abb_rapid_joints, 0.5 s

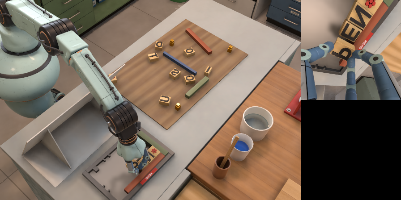R joints 102 71 39 10 60 -11, -178 -742 64, -2 -21 -98, -8 -97 22, 30, tips 0 -47 146, 8 7 147, -10 6 147. Torso joints 279. Base. Camera -576 -1094 1116, 49 37 -79, 61 -79 1
MoveAbsJ [102.3,70.9,39.0,10.1,59.6,-11.0], vmax, fine, tool0;
g_MoveTo 29.6;
Set_thumb [0.0,-46.7,145.9];
Set_index [7.8,6.7,146.8];
Set_middle [-9.6,6.3,146.9];
Set_torso [279.4];
Set_base [0.0,0.0,0.0];

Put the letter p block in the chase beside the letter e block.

MoveAbsJ [102.5,70.9,41.1,11.4,56.7,-12.5], vmax, fine, tool0;
g_MoveTo 14.8;
Set_thumb [0.0,-35.8,143.6];
Set_index [7.6,0.1,145.2];
Set_middle [-8.8,-1.0,145.0];
